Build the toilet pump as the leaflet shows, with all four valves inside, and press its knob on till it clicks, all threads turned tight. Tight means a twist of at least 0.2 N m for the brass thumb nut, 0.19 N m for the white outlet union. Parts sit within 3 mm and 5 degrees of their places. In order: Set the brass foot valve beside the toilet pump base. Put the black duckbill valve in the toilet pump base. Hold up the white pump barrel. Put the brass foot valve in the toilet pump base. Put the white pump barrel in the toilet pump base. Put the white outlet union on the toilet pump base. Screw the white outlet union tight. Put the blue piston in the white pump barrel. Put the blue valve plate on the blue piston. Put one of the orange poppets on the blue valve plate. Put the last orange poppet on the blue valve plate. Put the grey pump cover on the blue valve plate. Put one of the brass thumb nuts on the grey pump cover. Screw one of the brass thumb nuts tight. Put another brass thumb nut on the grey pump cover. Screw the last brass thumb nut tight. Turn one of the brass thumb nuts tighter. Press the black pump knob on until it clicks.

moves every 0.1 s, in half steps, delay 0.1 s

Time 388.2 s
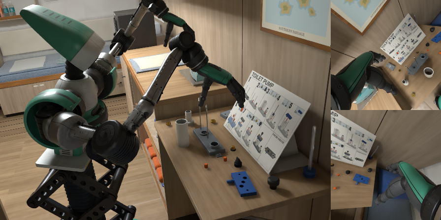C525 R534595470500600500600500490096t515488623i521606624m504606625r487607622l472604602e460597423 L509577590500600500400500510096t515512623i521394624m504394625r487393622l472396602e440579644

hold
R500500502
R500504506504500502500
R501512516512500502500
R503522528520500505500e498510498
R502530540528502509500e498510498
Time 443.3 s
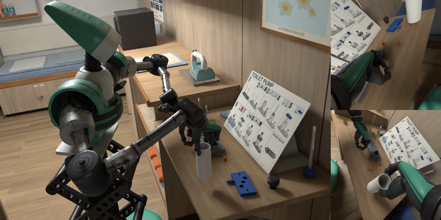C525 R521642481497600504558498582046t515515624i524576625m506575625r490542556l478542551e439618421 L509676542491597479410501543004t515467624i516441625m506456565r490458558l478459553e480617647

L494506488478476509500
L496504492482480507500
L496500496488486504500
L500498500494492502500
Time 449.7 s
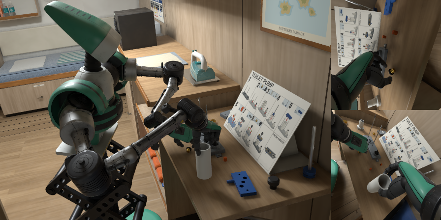C525 R521642481497600504558498582046t515515624i524576625m506575625r490542556l478542551e439618421 L508676538515582555404500527020t515477624i515429626m506456574r490460566l479461560e500613597

L498502498518500495500e497488462
L496502498518500495500e498486460
L498502498518500495500e498476456
L500502496520500495500e496474452
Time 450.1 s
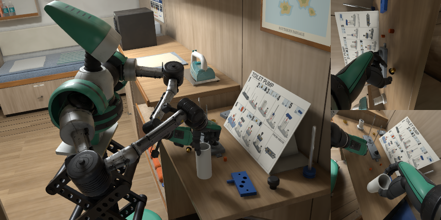C525 R521642481497600504558498582046t515515624i524576625m506575625r490542556l478542551e439618421 L508676538518572567404500527020t515477624i515429626m506456574r490460566l479461560e499610587

L500502496520500495500e492472452
L500502498518500495500e490474454
L498502498518500495500e490476456
L498502498518500495500e488480455
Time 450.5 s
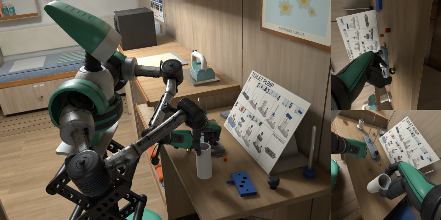C525 R521642481497600504558498582046t515515624i524576625m506575625r490542556l478542551e439618421 L508677538521562576404500527020t515477624i515429626m506456574r490460566l479461560e498605578

L500502498516500497500
L500500498512500496500e489490470
hold
Rt501521496 L498498500504500498500
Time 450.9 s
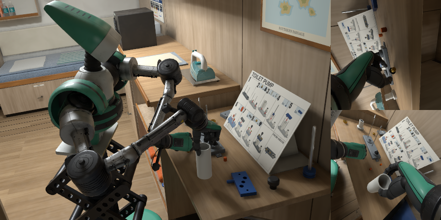C525 R521642481497600504558498582046t515515624i524576625m506575625r490542556l478542551e439618421 L508677537523553582404500527020t515477624i515429626m506456574r490460566l479461560e496603571

hold
hold
L500500500
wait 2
L500502500500504500500t500499500i500502499
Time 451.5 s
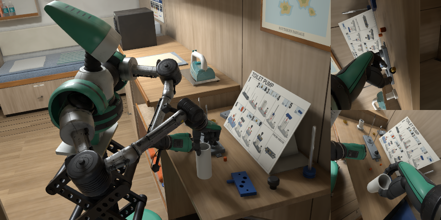C525 R521642481497600504558498582046t515515624i524576625m506575625r490542556l478542551e439618421 L508677537523552582404500527020t515477624i515429626m506456574r490460566l479461560e495603571

L498504500500510500500t501494499i501507498m500500499r500500499l500500499
L498504502500514500500t500499500i500502500m500501500r500500501l500500501e506504512
L498504502498514500500t501495499i501505499m500500499r500500499l500500499
L498508500498514500500t501491498i501509498m500500497r500500497l500500497e505512516
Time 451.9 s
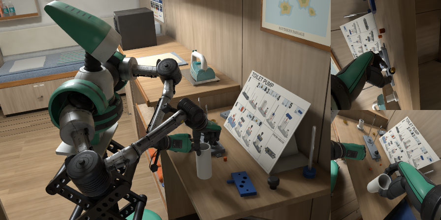C525 R521642481497600504558498582046t515515624i524576625m506575625r490542556l478542551e439618421 L508678537528552581406500533015t515474624i516432625m506457574r490460566l479461560e496603573

L498512500500514500500t500500501i499500500m500499500r499500500l501500500e504512512
L498518500500510500500t500497500i500502500m500500499r500500499l501500500e502522510
L498522500t499507502i499493502m500500502r500500502l500500502e500524506
L500514500m500500502e500518504
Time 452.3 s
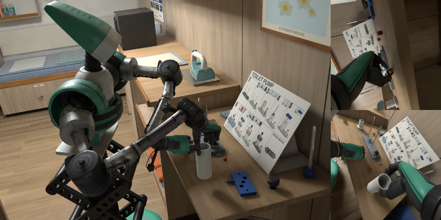C525 R521642481497600504558498582046t515515624i524576625m506575625r490542556l478542551e439618421 L507681537535552578409500541010t515471624i516436624m506456572r490460565l479461559e496607575

hold
Lt500502500
hold
hold
